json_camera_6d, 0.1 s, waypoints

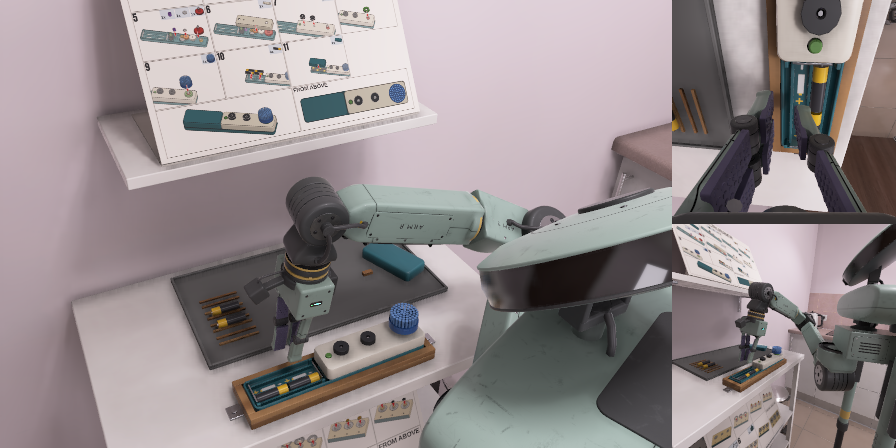R -67 182 944, -17 81 56, 46 57 -68, 18. Base. Camera 1611, 1 -83 -55
{"arm": {"position": [-0.067, 0.182, 0.944], "rotation": [0.872, -0.138, 0.469, 0.457, 0.572, -0.681], "gripper": 0.018}, "base": [0.000, 0.000, 0.000]}

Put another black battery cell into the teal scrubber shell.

{"arm": {"position": [-0.117, 0.157, 0.993], "rotation": [0.876, -0.137, 0.462, 0.429, 0.659, -0.617], "gripper": 0.018}, "base": [0.000, 0.000, 0.000]}
